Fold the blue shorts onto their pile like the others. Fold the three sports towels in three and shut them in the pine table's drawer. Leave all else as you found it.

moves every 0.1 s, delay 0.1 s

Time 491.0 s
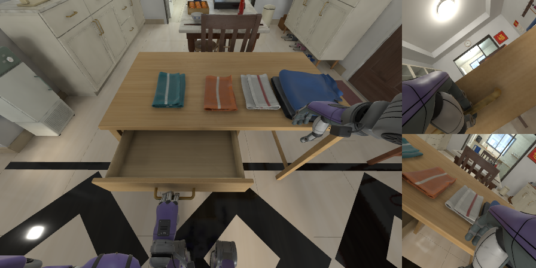C554 R578588317500600509501491600046t515516625i521577626m504577626r487578621e628529232 L479640278500571571501571429000t515456621i520448625m502452623r487449623e410594229 E500554

L501500485
L501500485
L501500485
L501500485
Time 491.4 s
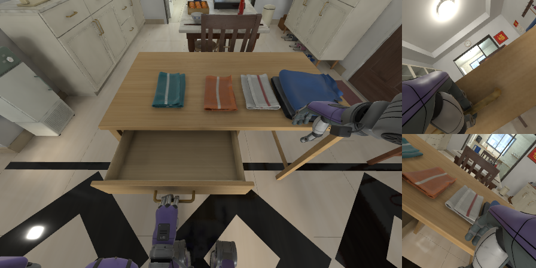C554 R578588317500600509501491600046t515516625i521577626m504577626r487578621e628529232 L479640276500571571501571429000t515456621i520448625m502452623r487449623e410594228 E500554

L501500485
L501500484
L501500484
L501500485
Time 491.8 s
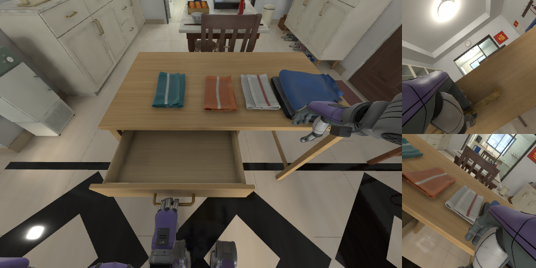C554 R578588317500600509501491600046t515516625i521577626m504577626r487578621e628529232 L479640273500571571501571429000t515456621i520448625m502452623r487449623e410594227 E500554

L501500485
L501500485
L501500484
L501500485
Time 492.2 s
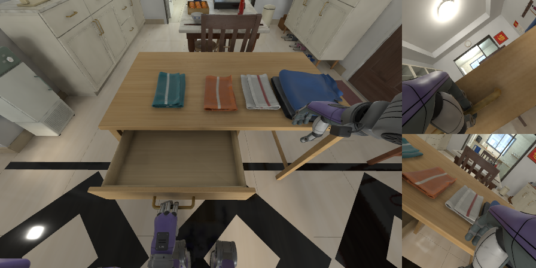C554 R578588317500600509501491600046t515516625i521577626m504577626r487578621e628529232 L479640271500571571501571429000t515456621i520448625m502452623r487449623e410594225 E500554

L501500485
L501500485
L501500484
L501500485
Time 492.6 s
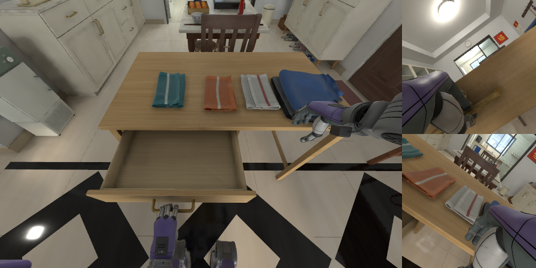C554 R578588317500600509501491600046t515516625i521577626m504577626r487578621e628529232 L479640268500571571501571429000t515456621i520448625m502452623r487449623e410594224 E500554

L501499485
L501499485t506466480i498524488m503509496e501501497
L501500485
L501500485
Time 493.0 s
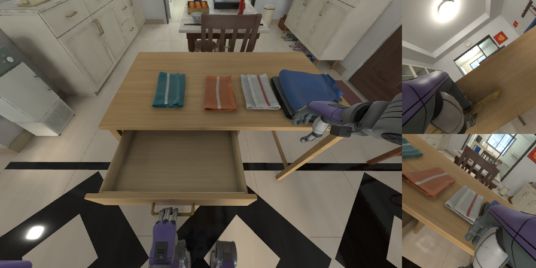C554 R578588317500600509501491600046t515516625i521577626m504577626r487578621e628529232 L479640266500571571501571429000t515455622i521448625m505452624r487449623e410594223 E500554

L502499485t505466479i497526486m499510494
L502499485
L502500485
L501499485
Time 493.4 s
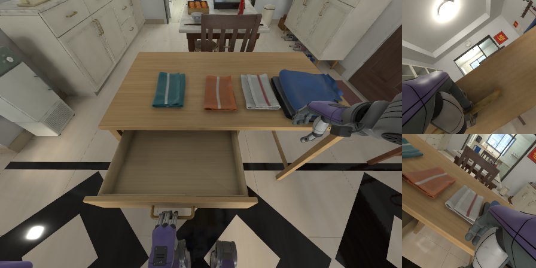C554 R578587317500600509501491600046t515516625i521577626m504577626r487578621e628529232 L479640263500571571501571429000t515455622i521448625m503453624r487448623e410594222 E500554

L501499484
L501499485
L501499485
L501499485
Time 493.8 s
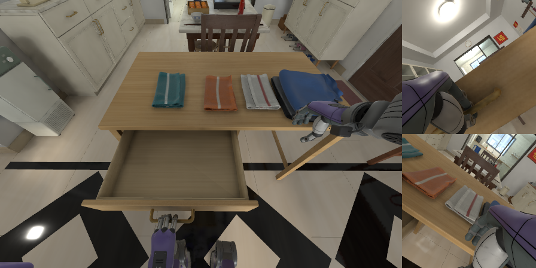C554 R578587317500600509501491600046t515516625i521577626m504577626r487578621e628529232 L479640261500571571501571429000t515455622i521448625m502453624r487449623e411594221 E500554

L501499484
L501499484i497527486m503510494r502509495
L501499485
L501499485
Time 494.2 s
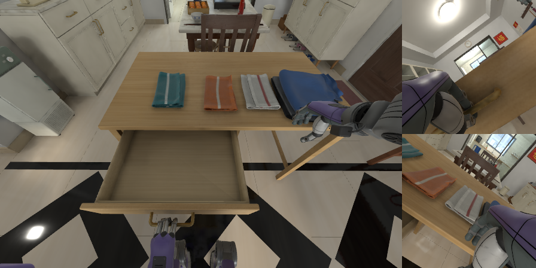C554 R578587317500600509501491600046t515516625i521577626m504577626r487578621e628529232 L479640258500571571501571429000t515455622i521448625m503453624r487449623e411594219 E500554

L501499485
L501499484t505466479i497528485r501508496
L501499485
L501499485e501499488
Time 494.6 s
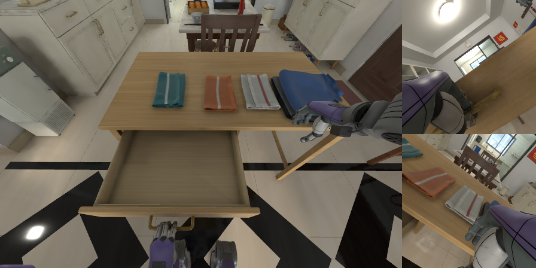C554 R578588317500600509501491600046t515516625i521577626m504577626r487578621e628529232 L479640256500571571501571429000t515455622i521448626m503453624r487449622e411594218 E500554

L501499485e501498487
L501499484e501498488
L501499485e501499490
L501499483t506465478i497526486
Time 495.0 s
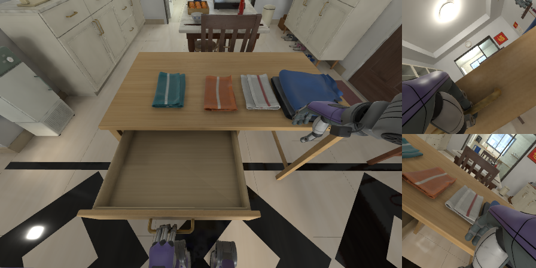C554 R578588317500600509501491600046t515516625i521577626m504577626r487578621e628529232 L479640254500571571501571429000t515455622i521447626m503453624r487448622e411594215 E500554

L501499481
L501499480
L500499499500500500500
hold
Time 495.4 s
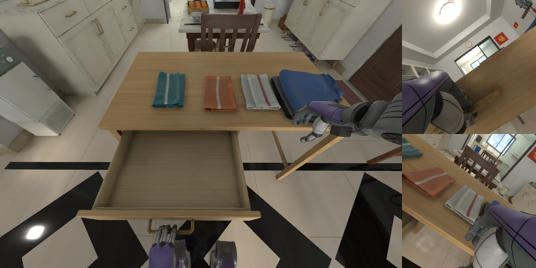C555 R578588316500600509501491600046t515516625i521577626m504577626r487578621e628529231 L479640253500571571501571429000t515454621i522446626m502451624r486447623e411594214 E500554

hold
Li497525487m502507496r501504498
L501498495499500501500
hold
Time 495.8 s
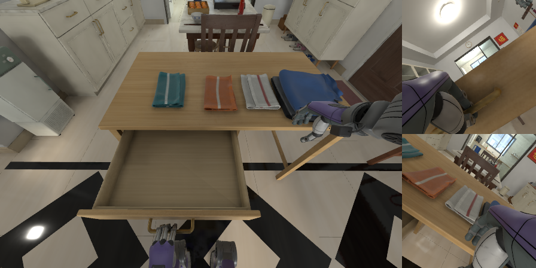C554 R578588317500600509501491600046t515516625i521577626m504577626r487578621e628529232 L479640255501570571501571430000t515454622i521448625m503454623r487450622e411594215 E500554

L500500500500500500500m502508495
hold
Li497526487
Lm500509495r501503499
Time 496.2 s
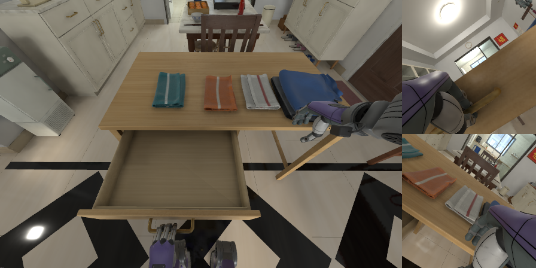C554 R578587317500600509501491600046t515516625i521577626m504577626r487578621e628529232 L479641255501570571501571430000t515454622i521448625m505454623r487451621e411594215 E500554

Lt504475486i498519491m500506496r501502499
Lt501492497i499506498m500502499r500501500
L500499499500500500500t499500500i500500499m499499500r500499500
Lt499502500i500499500m499498501r500498500
Lt499502499i500498500m499497500r500498500
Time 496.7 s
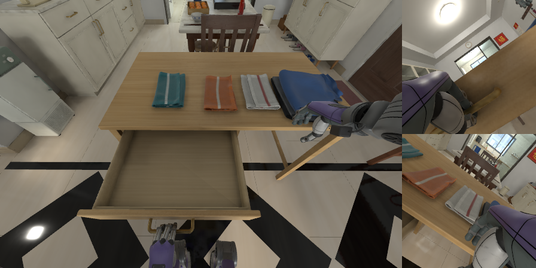C554 R578587317500600509501491600046t515516625i521577626m504577626r487578621e628529232 L479640255501570571501571430000t516456622i522446626m506454623r487451621e411594215 E500554

Li500498500m500497500r500498500
L500500499t499500499
hold
L500500499t499504501i500496500m500494501r500495500
L501499498499500500500t499507502m499491502r500493500
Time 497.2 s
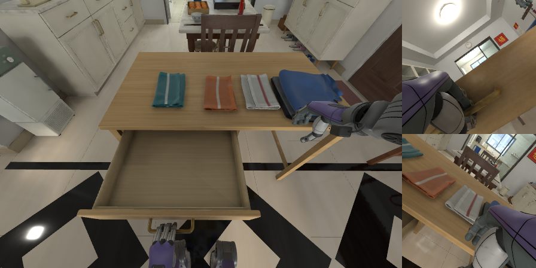C554 R578588317500600509501491600046t515516625i521577626m504577626r487578621e628529232 L479640255501570571501571430000t516457621i522444626m505452623r487448622e411594215 E500554

L501498497498500501500t498508503m499491502
Lt499506502m499494501r500496500
Lt500506501i499498499m500495500r500496500
L499500500t500504501i499497500m500496500r500496500
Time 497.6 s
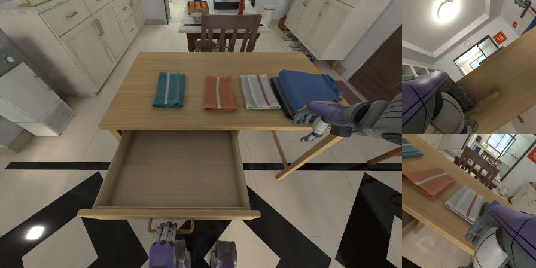C554 R578588317500600509501491600046t515516625i521577626m504577626r487578621e628529232 L479640254500571570500570429008t515464624i522440626m504442625r487441621e411594215 E500554

L499499500
Li500499500m500498500
Lt500503500i500498500m500497500r500497500
Lt500504500i500497500m500496500r500497500
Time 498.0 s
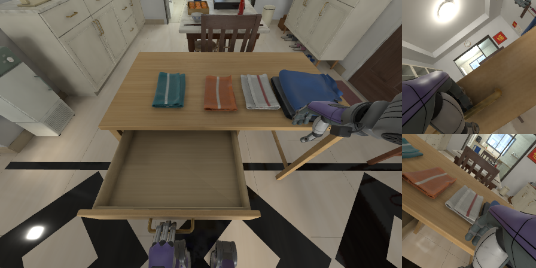C554 R578587317500600509501491600046t515516625i521577626m504577626r487578621e628529232 L479640254500571570500570429015t515468625i521438626m504438625r487437622e411593215 E500554

L499499500500501500500t500502500i500498500m500498500r500498500
L497498500498503500500t500503500i500497500m500497500r500497500
L495497500497506500500
L491495500495509501500t500503500i500497500m500498500
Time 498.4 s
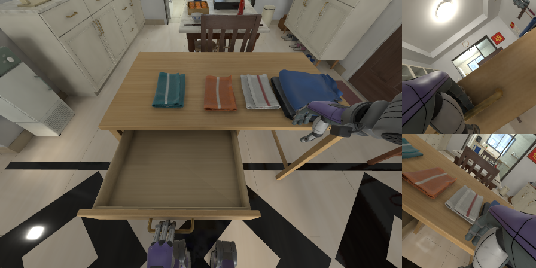C554 R578588317500600509501491600046t515516625i521577626m504577626r487578621e628529232 L478639254502573569498569428022t515472624i521435626m504434625r487434622e409592215 E500554

L487493499495512501500r500499500
L486492499496513501500m500499500
L486492499497513500500
L487491498499513500500
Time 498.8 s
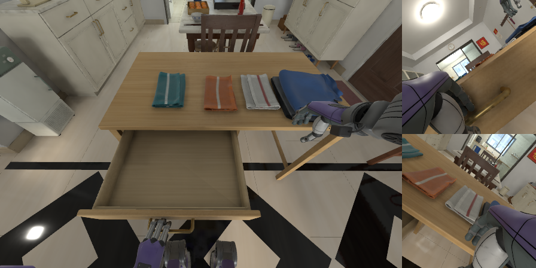C554 R578587317500600509501491600046t515516625i521577626m504577626r487578621e628529232 L474637253512577563485564425026t515474624i521432626m504433625r487432622e399585219 E500554

L488490498501513499500
L488488498502514499500
L486486499501514499500t500501500i500499500m500499500r500499500
L484483500501512499500
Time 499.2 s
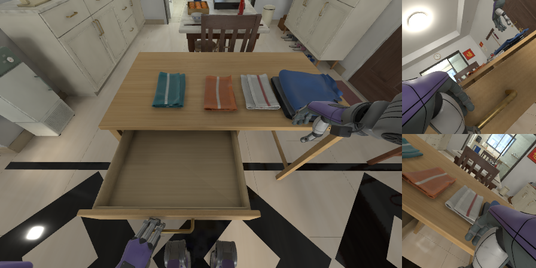C554 R578588317500600509501491600046t515516625i521577626m504577626r487578621e628529232 L469632252524576560471565429027t515474624i521432626m504432625r487432622e389574223 E500554

L481478501502511499500t500503500i500497500m500497500r500497500
L474469502502509499500
Rm500501500 L470462504502506499500r500497500
L476466506502503499500t501503500i500498500m500497500r500497500
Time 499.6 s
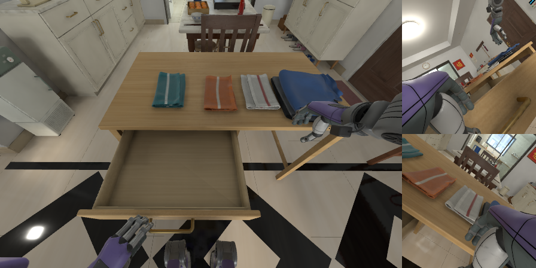C554 R578588317500600509501491600046t515516625i521577626m504577626r487578621e628529232 L460621253533575557462566435032t514477624i521429626m504429625r487429622e381557225 E500554

R499500502t500499500i500502500r500501500 L486477510502501498500i500498500
R496501505 L494488520502498499500t500504500i500496500m500497500r500497500
R493501508t500498500m500501500r500502500 L498494530502495499500i500498500
R489501512 L500498541501494500500t500504500i500496500m500497500r500496500
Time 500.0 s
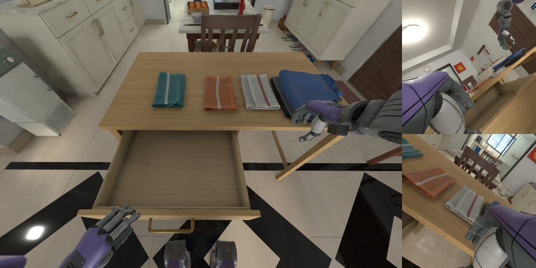C554 R577588318500600509501491600048t515515625i521579626m504578626r487579621e628530233 L455613259534573559463568437038t515480624i521426626m504426625r487426622e377543225 E500554

R486501515t500498500i500502500m500502500r500502500 L501499549501494500500t500502500i500498500r500498500
R484501518 L501499554501494500500t500504500i500496500m500496500r500496500
R483502519t500498500m500502500r500502500 L501499556501494500500t500502500i500498500m500498500r500498500
R483502519 L501498554500494500500t500504500i500496500m500496500r500496500
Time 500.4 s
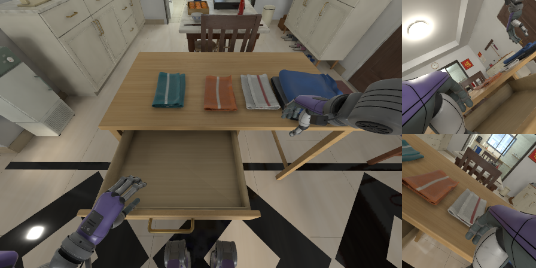C554 R571588324500600509501491600052t515514625i521581626m504580626r487581621e627534242 L455612279530572563469569435045t515483624i521423626m504423625r487422622e377545228 E500554

R482502519t500497500i500502500m500502500r500502500 L501497551500494500500t500502500i500498500m500498500r500498500e503510516
R480502521500500500500t500498500r500502500 L501494549498493501500t500505500i500496500m500496500r500496500
R479502522499500500500t500497500i500503500m500503500r500503500 L503491546496493502500t500502500i500498500m500498500r500498500
R478502524 L505487544494492502500t500505500i500495500m500495500r500495500
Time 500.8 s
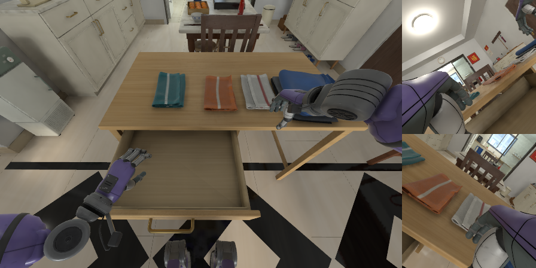C554 R564589332500600508501492600056t515511625i521582626m504582626r487583621e623540253 L455611300523574564474568431052t515487624i521419626m504419625r487419622e378549234 E500554

R476503525499500500500t500497500i500503500m500503500r500503500 L506485544494492502500t500502500i500498500m500498500r500498500
R475504527499501500500t500498500 L507484544494492502500t500505500i500496500m500495500r500495500
R475504527499501500500t500497500i500503500m500503500r500502500e477508533 L507485544494492502500t500503500m500498500r500498500
R477504526499501500500t500498500e477505530 L506487543494492501500t500505500i500496500m500496500r500496500
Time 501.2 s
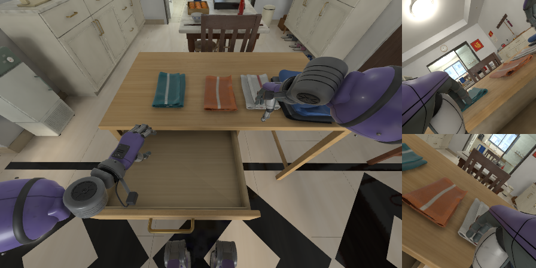C554 R554590343500600506502494600062t515508625i521585626m504585626r487586621e615545267 L458605318515579559480561423060t515491625i521416626m504415625r487415622e381553242 E500554

R478503525t500498500i500502500m500502500r500502500 L506489542493493501500t500503500
R479504524499500500500 L505492542490493502500t501503500i500497500m500497500r500497500e514503535
R481504522t500498500i500502500m500502500r500503500 L505494540488494502500t501502500i500497500m500497500r500497500e515499537
R482504522499501500500t500498500 L506494539487494501500e517497537
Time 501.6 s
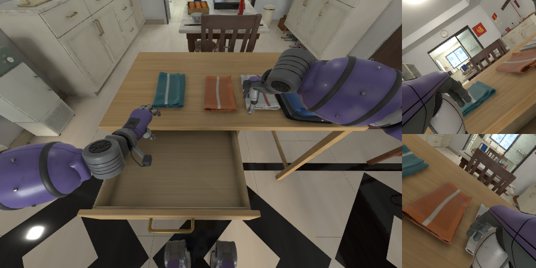C554 R546592352500600505502495600066t515507625i521587626m504587626r487588621e606548278 L460602333508585552486553416067t515494625i521412626m504412625r487412622e386556254 E500554

R483504521t500497500i500503500m500503500r500503500 L506495538487495501500t500502500i500498500m500498500e518497535
R483504521 L505495538488495501500e520495534
R484505521499500500500t500497500i500502500m500503500r500502500 L505497539488494501500t500502500i500498500m500498500r500498500
R485504522 L504497539488494501500
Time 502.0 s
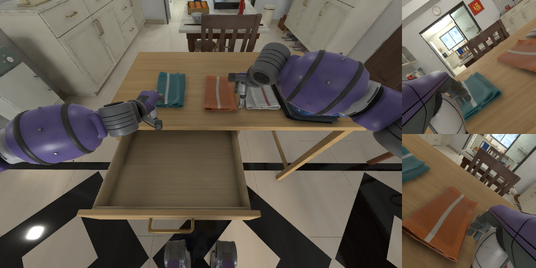C554 R538594361500600503503497600071t515504625i521590626m504590626r487591621e597549286 L462600350503594535493535407072t515497625i521410626m504410625r487410622e393555269 E500554

R485505523499501500500i500502500r500502500 L504498541487495501500t500502500
R487506524 L503499541488496501500
R487507525t500499500m500501500 L504501543490496501500i500499500m500499500r501499500e531491530
R489508527500500500500 L503503544491497500500
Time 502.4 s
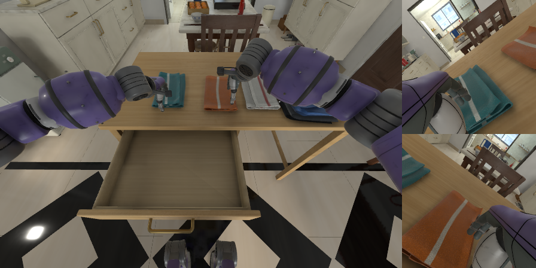C554 R532596371500600501504499600075t515502625i521592626m504592626r487593621e587550292 L463599366500598518499518402075t515498625i521408626m504408625r487408622e404552282 E500554

R489509528499500500500t500498500m500501500 L502505545491498500500t500501500m500499500r500499500
R490510530t500499500 L501507546491498500500
R490511529 L502508545492498500500
R493509524 L501507537494499500500
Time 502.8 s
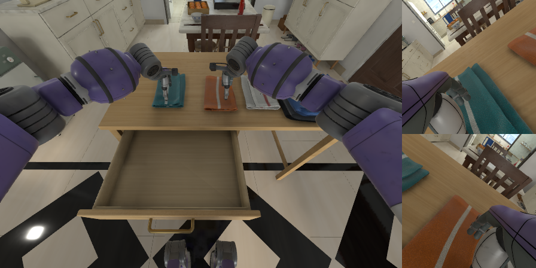C554 R528600383500600500504500600077t515500625i521592626m504593626r487593621e575550298 L464602384499600504502504400077t515499625i521408626m504407625r487407622e420549294 E500554

R495506517 L500506525496499500500
L499503513
R499501503500500500500
L499501501
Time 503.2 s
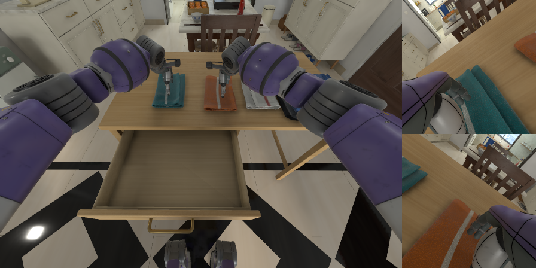C554 R526602388500600500504500600077t515500625i521592626m504593626r487593621e566550300 L465603393500600498503498400077t515499625i521408626m504407625r487407622e436548300 E500554

R500500500
hold
hold
hold
L500501499
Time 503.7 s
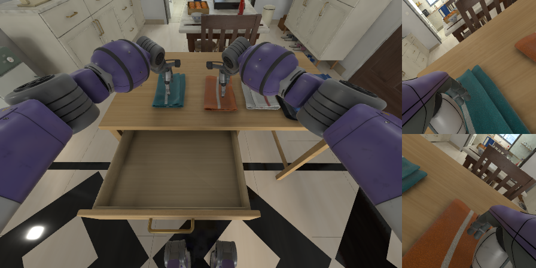C554 R526602389500600500504500600077t515500625i521592626m504593626r487593621e566550300 L465604393499600499503499400077t515499625i521408626m504407625r487407622e436548300 E500554

hold
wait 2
R500502501 L499502501
R500506502 L498504502
R499510503 L498508504
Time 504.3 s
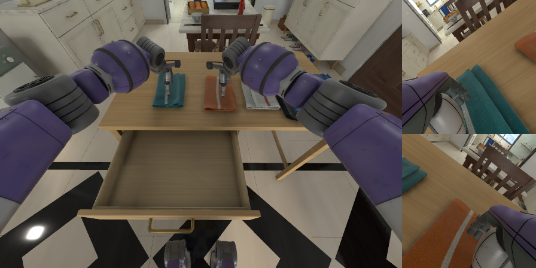C554 R526602389500600500504500600077t515500625i521592626m504593626r487593621e566550300 L465604393499600499503499400077t515499625i521408626m504407625r487407622e436548300 E500554

R498511503501500500500 L498509505
R498512504 L498510505501500500500
R499512504 L497509505
R499510503 L498508505
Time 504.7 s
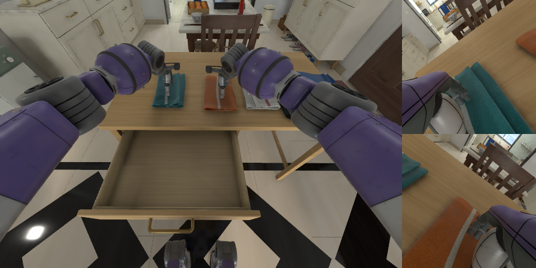C554 R525607390500600501504499600077t515500625i521592626m504593626r487593621e563552300 L464607395500600499503499400077t515499625i521408626m504407625r487407622e439549301 E500554

R499507502 L498505504
L500503502501500500500
R500502501i500501500
Li500499499m500499500
